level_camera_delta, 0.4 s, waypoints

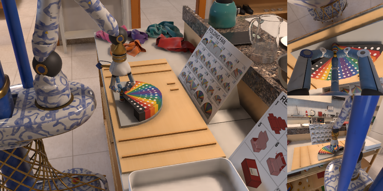R -109 696 1180, 0 100 0, 62 0 78, 9, tips 0 -13 132, 11 6 132, -11 6 132. Base. Camera 1573, -1 52 85, 100 2 0

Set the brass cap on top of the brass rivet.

R500504500500500500491t500501499i496499498m502499499 B500500500
